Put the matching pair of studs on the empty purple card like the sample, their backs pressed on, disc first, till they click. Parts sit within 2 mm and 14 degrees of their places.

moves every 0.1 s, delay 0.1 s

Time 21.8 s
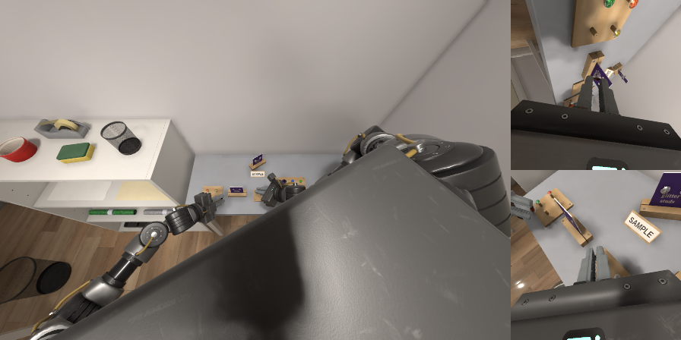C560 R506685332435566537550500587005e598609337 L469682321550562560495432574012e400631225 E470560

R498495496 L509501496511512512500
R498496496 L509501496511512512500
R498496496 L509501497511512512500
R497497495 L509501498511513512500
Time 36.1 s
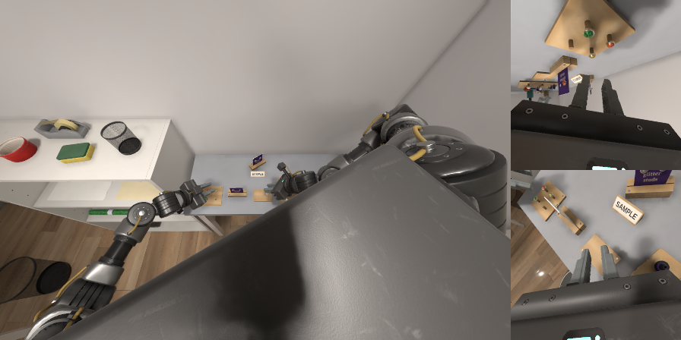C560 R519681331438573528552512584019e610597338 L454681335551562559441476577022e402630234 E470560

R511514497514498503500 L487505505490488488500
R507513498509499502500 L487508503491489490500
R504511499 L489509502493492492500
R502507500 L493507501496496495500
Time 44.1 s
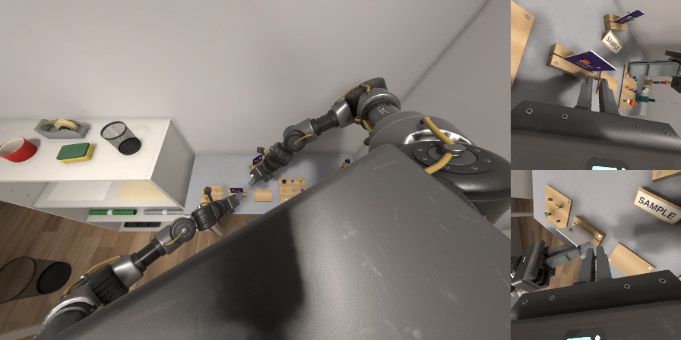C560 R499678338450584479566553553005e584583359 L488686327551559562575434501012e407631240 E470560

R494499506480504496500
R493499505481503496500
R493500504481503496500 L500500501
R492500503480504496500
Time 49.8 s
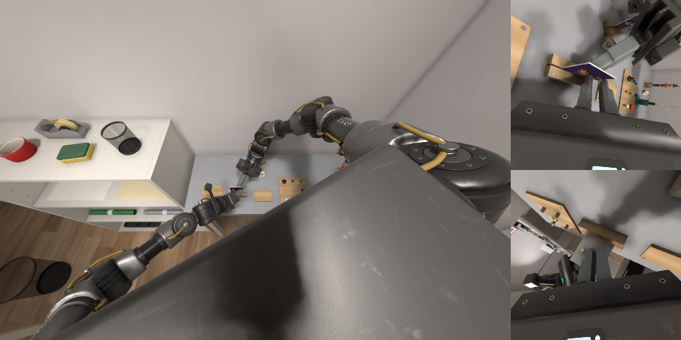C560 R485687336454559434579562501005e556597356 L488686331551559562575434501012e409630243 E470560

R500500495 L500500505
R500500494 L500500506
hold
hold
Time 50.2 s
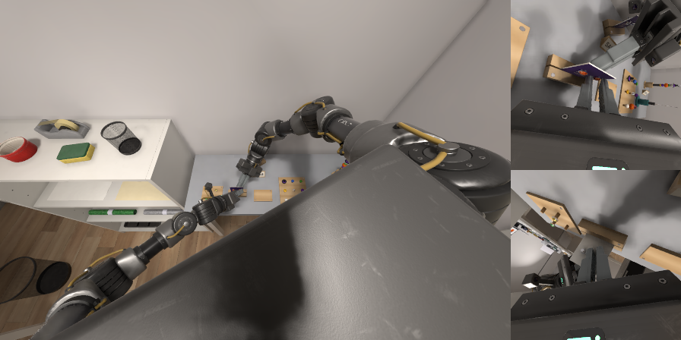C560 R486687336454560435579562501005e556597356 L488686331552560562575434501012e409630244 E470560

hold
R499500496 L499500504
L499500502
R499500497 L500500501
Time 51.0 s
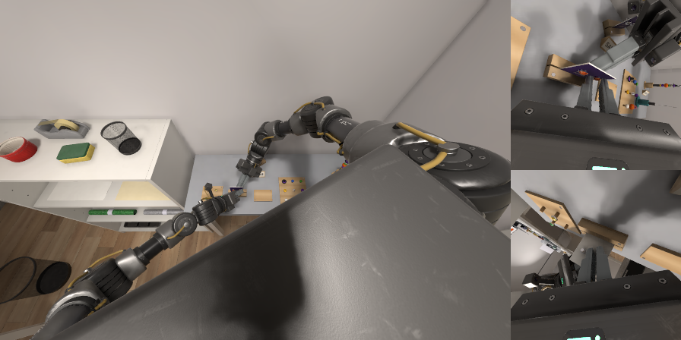C560 R485687336454559434579562501005e555597356 L488686331551559562575434501012e409630243 E470560

R500500501 L500500499
hold
hold
R500500501500500500514 L500500499500500500510
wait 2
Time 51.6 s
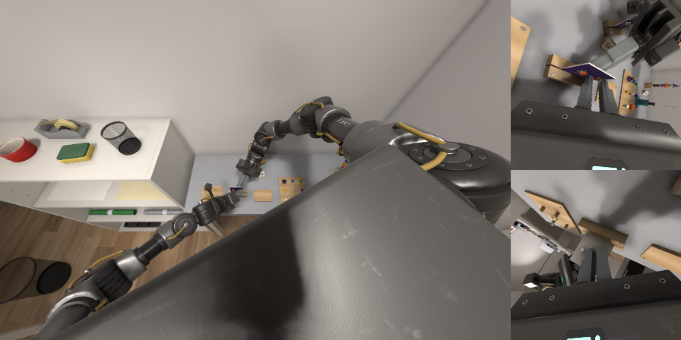C560 R485687336454559433579562500005e555597356 L488686331551559563575434501013e409630243 E470560

hold
hold
hold
hold
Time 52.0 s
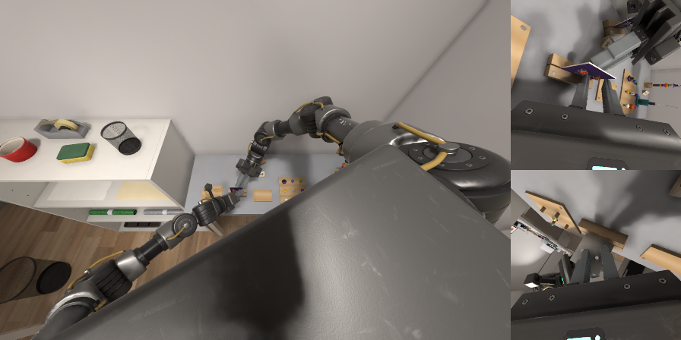C560 R485687336454559433579562500019e555597356 L488686331551559563575434501022e409630243 E470560

hold
R503495504 L498497494
R507490508 L496495487
R512485511 L493492480
R515481510 L491489477
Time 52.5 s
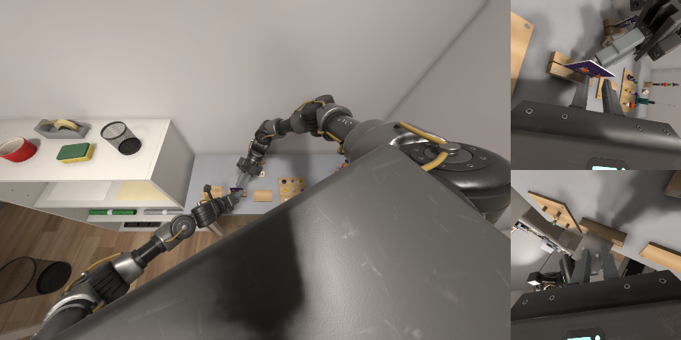C560 R487684338454559433579562501019e558594357 L487685327551559562575434501022e406630239 E470560

R518478507 L488485477
R518477504 L487484479
R516480501 L487485484
R513482501 L489488487e483492492
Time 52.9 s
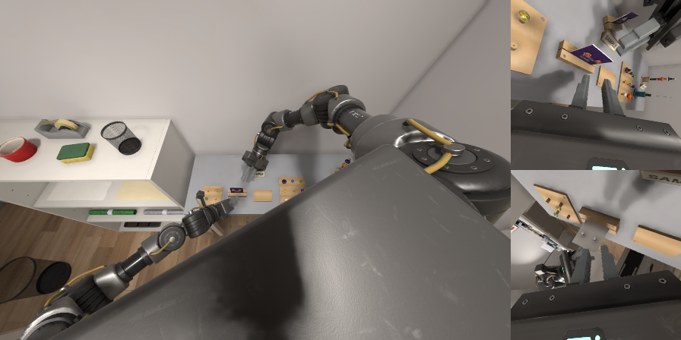C560 R494676341454559434579562501019e567588360 L481679318551559563575434501022e398628232 E470560

R511486500 L491490490e486493494
R508489501 L493492492
L496495496
hold
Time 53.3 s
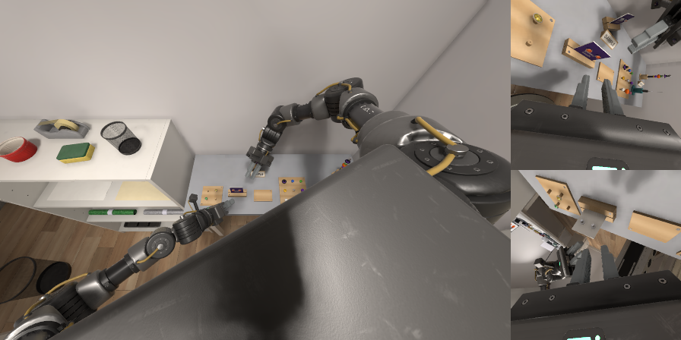C560 R498670341454559434579562501019e572584361 L478675314551559563575434501022e393626230 E470560

R500500500
hold
hold
hold
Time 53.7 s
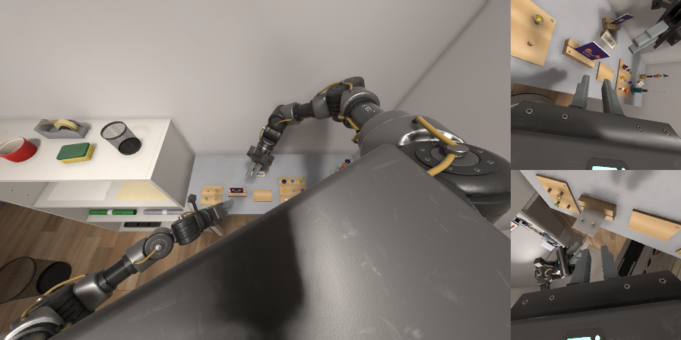C560 R498670341454559433579562500019e572584361 L478675314551559562575434501022e393626229 E470560

hold
hold
hold
hold
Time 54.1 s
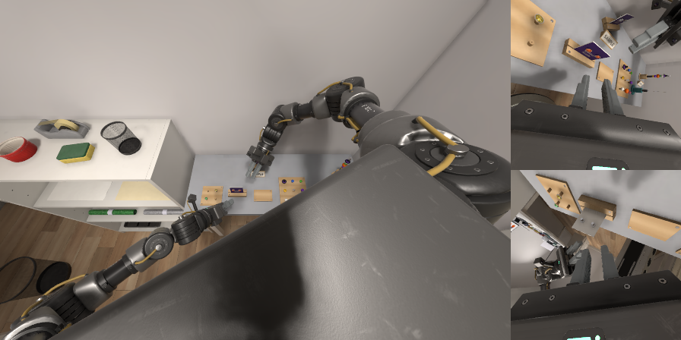C560 R498670341454559433579562501019e572584361 L478675314551559563575434501022e393626230 E470560

done
